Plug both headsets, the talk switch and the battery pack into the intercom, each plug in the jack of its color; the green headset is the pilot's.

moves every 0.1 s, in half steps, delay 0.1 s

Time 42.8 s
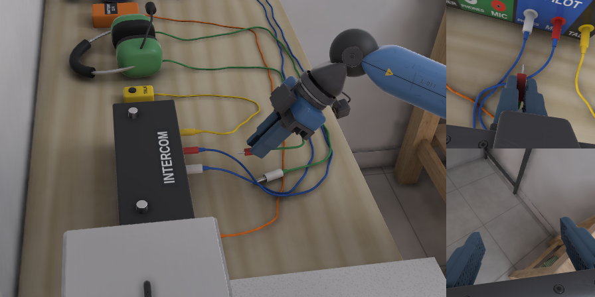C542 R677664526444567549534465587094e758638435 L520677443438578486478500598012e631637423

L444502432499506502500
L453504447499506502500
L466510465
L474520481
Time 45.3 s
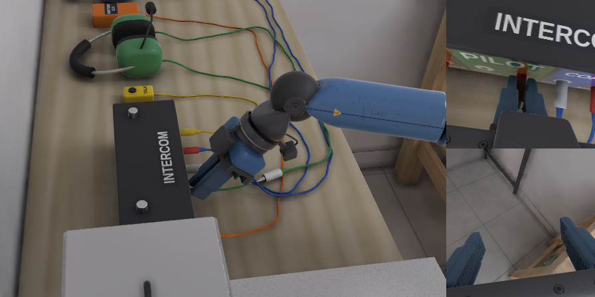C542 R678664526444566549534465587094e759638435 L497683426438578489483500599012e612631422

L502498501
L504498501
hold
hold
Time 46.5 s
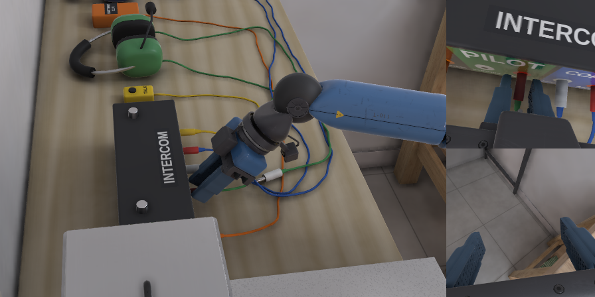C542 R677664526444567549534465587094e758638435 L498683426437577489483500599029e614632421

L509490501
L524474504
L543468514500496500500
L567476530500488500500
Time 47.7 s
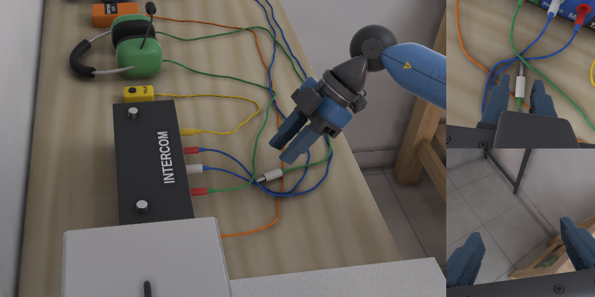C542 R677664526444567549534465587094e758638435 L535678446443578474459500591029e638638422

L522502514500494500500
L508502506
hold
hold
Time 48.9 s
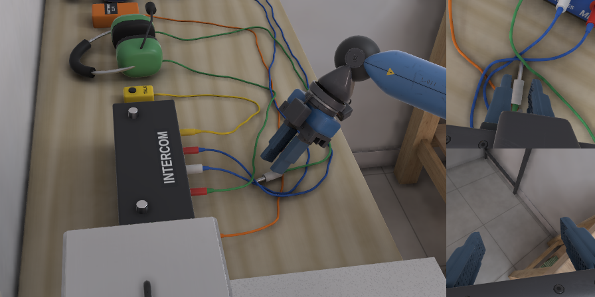C542 R677664526444567549534465587094e758638435 L529686444445578471453500588024e633637425

L503524499
L511516505
L516508508
hold
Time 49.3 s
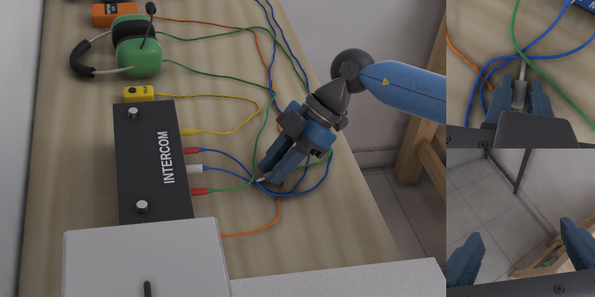C542 R677664526444567549534465587094e758638435 L530691444445578471453500588024e632637425

L503500502
L502500501
hold
L500500500500500500476
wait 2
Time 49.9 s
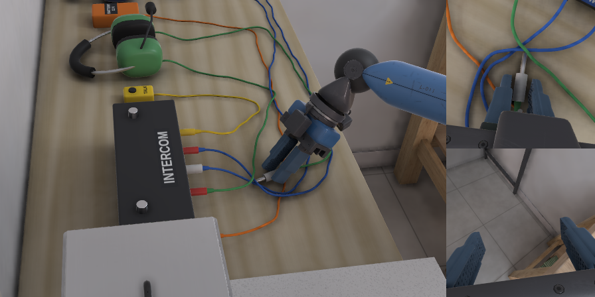C542 R677664526444567549534465587094e758638435 L531692445445578471453500588024e633637425

hold
hold
hold
L504498501
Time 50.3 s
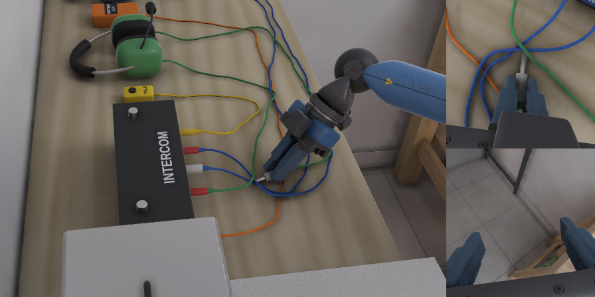C542 R677664526444567549534465587094e758638435 L531692445445578471453500589014e633637425

L516490508
L529476514
L522450510
L504430498
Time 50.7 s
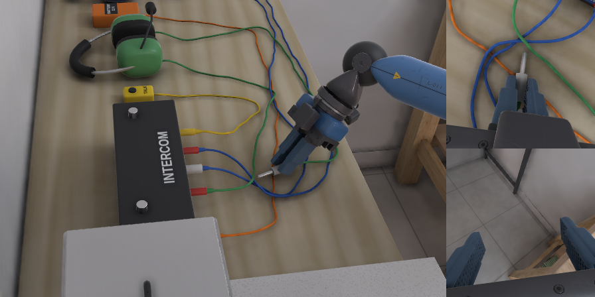C542 R677664526444567549534465587094e758638435 L535688447445578471454500589014e636638424

L478442468500508500500
L455468441500518500500
L443486426500522500500
L442496421499522502500
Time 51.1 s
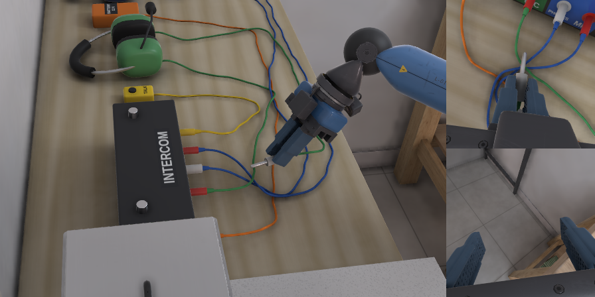C542 R677664526444567549534465587094e758638435 L529677439443579476462500592014e636638422

L442500421499522502500
L444500425499522502500
L454500439501520503500
L466504454499516502500
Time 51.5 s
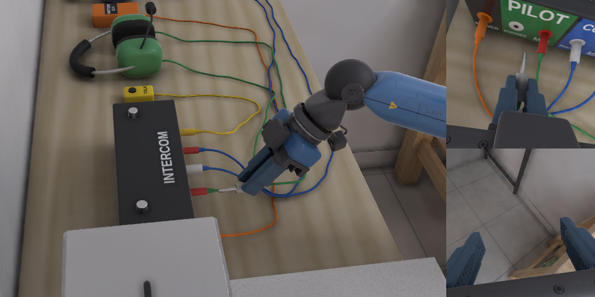C542 R677664526444567549534465587094e758638435 L516678422439578486477500597014e632637419

L474512471
L479522484500502500500
L481526492
L485524497
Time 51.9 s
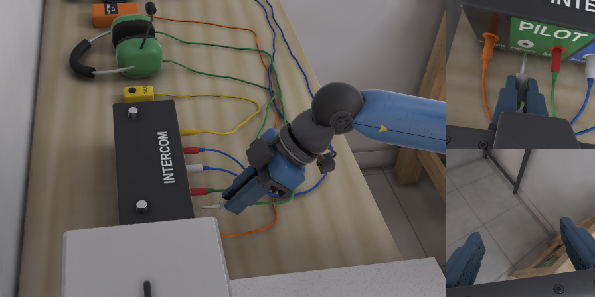C542 R677664526444567549534465587094e758638435 L511681416438578489483500599014e628637418

L493516500
L498504499
hold
hold
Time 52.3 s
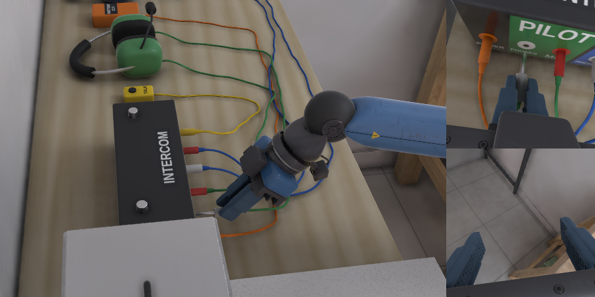C542 R677664526444567549534465587094e758638435 L509684416438578489483500599014e626636418

hold
hold
L496498499
L489496498
L485496497
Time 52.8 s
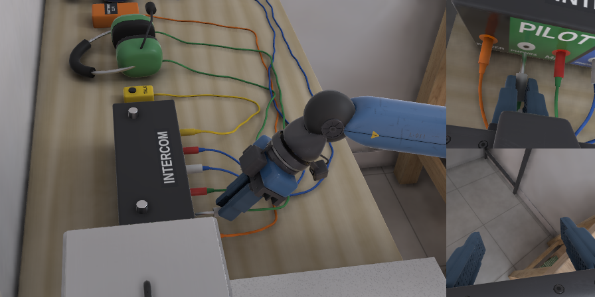C542 R677664526444567549534465587094e758638435 L509684416438578489483500599014e625636418

L482498498
L481500497
L479500496
L479500496
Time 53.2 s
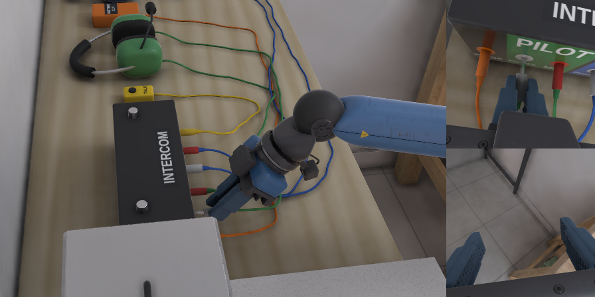C542 R677664526444567549534465587094e758638435 L504683415438578489483500599014e621635418

L478498497
L473500497
L472500496
L464500496
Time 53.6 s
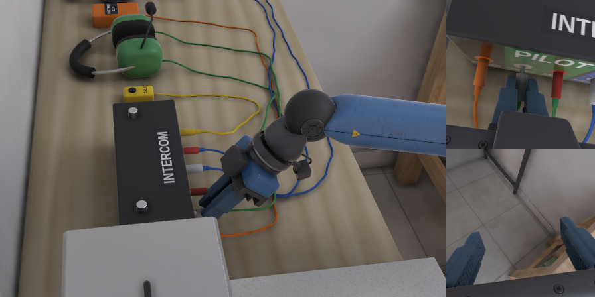C542 R678664526444566549534465587094e759638435 L502683414439578489483500599014e617634418

L458500494499500504500
L463500495
hold
hold
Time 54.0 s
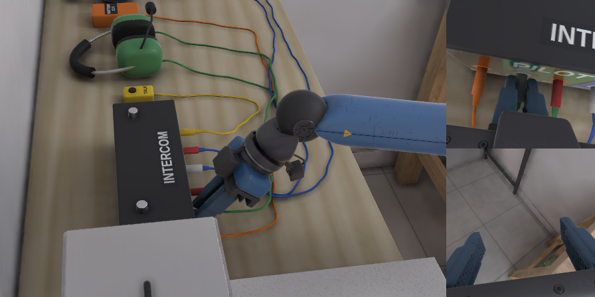C542 R678664526444566549534465587094e759638435 L499684414439579489483500599014e614632418

hold
L488498499
L502498501
L504498501
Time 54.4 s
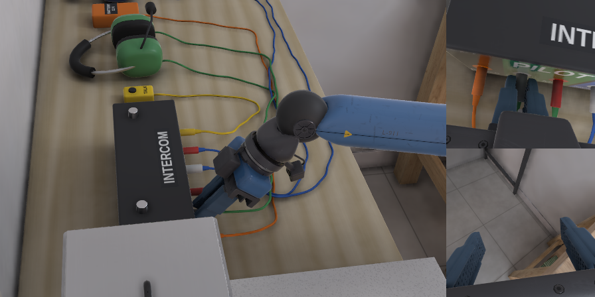C542 R677664526444567549534465587094e758638435 L499684414439579489483500599014e614633418

hold
hold
hold
hold
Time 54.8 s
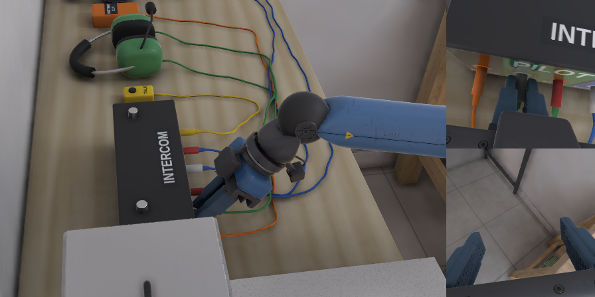C542 R677664526444567549534465587094e758638435 L500684414438578489483500599014e616633418

L504498501501500503515
hold
hold
L504498501
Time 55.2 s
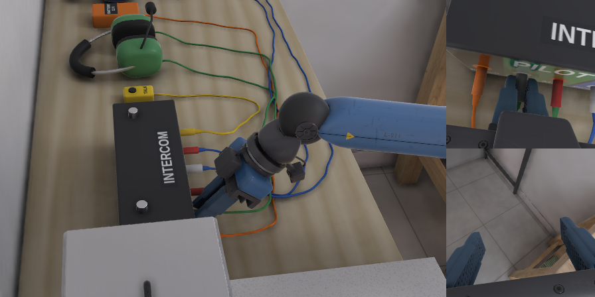C542 R677664526444567549534465587094e758638435 L500684414438578490483500599020e616633418

L502498501
hold
L506492502
L519474503
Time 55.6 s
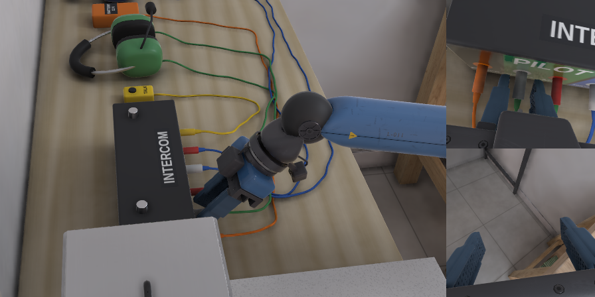C542 R677664526444567549534465587094e759638435 L500683414437577489483500599029e617633418

L537452505
L557432509
L564422511
L563422510
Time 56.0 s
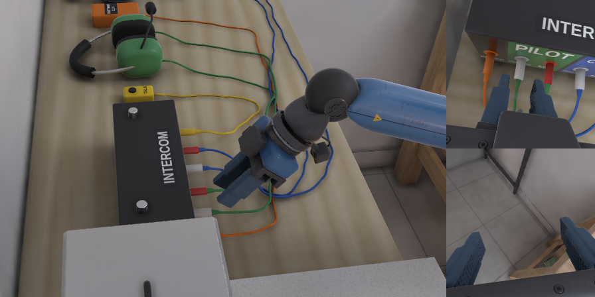C542 R677664526444567549534465587094e758638435 L510671416437577490483500599029e624636418

L552434508
L536454504
L519474503
L507490500
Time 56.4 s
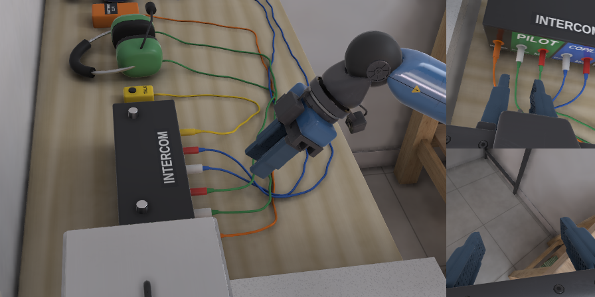C542 R677664526444567549534465587094e758638435 L520659418437577490483500599029e632638418

hold
hold
L500500500
hold
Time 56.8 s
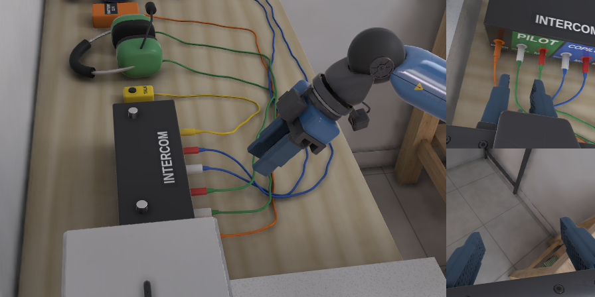C542 R677664526444567549534465587094e758638435 L520658418437577490483500599029e633638418

hold
hold
hold
hold
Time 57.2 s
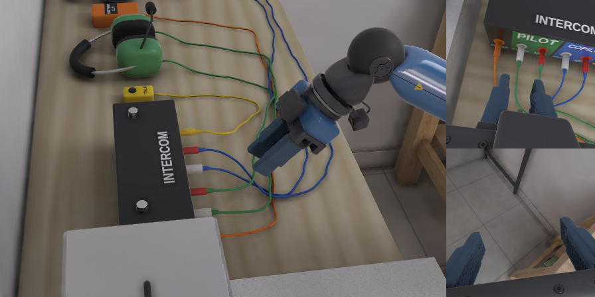C542 R677664526444567549534465587094e758638435 L520658418437577490483500599029e633638418

done
